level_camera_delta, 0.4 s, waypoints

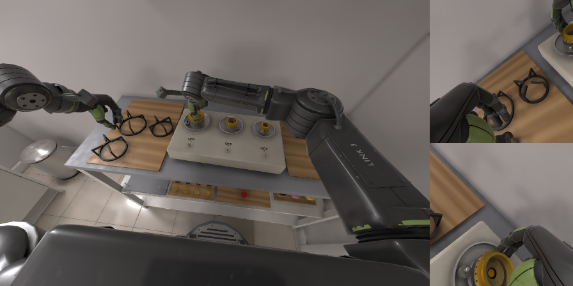R -79 423 464, -1 100 0, -7 0 100, 63, tips 15 6 125, 24 84 125, 6 84 125, -10 43 56, -22 42 51. L -337 349 341, 0 100 0, -10 0 -100, 13, tips 15 -33 124, 24 -61 125, 6 -61 125, -10 -40 66, -21 -39 59. Base. Camera 544, 0 80 59, 100 0 0

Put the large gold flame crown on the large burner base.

R499515502500499500485t501518499i499490499m500492499r500499500l501498501 L500500500500500500500t500500500i500500500m500500500r500500499l501500500 B500500500
